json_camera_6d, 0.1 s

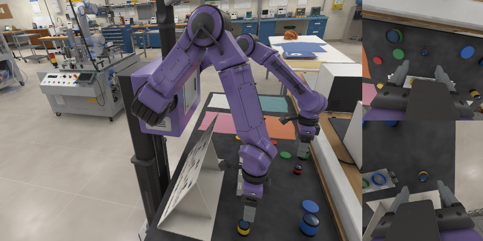R 211 262 649, 7 86 50, -32 49 -81, 75. L 493 114 874, 7 86 50, -32 50 -81, 70. Base. Camera 1502, -7 -86 -50
{"right": {"position": [0.211, 0.262, 0.649], "rotation": [0.945, 0.107, -0.310, -0.321, 0.493, -0.809], "gripper": 0.075}, "left": {"position": [0.493, 0.114, 0.874], "rotation": [0.945, 0.106, -0.308, -0.319, 0.496, -0.808], "gripper": 0.070}, "base": [0.000, 0.000, 0.000]}

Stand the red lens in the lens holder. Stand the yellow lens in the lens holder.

{"right": {"position": [0.205, 0.276, 0.657], "rotation": [0.945, 0.104, -0.311, -0.320, 0.491, -0.810], "gripper": 0.075}, "left": {"position": [0.490, 0.128, 0.874], "rotation": [0.944, 0.098, -0.314, -0.320, 0.491, -0.810], "gripper": 0.070}, "base": [0.000, 0.000, 0.000]}
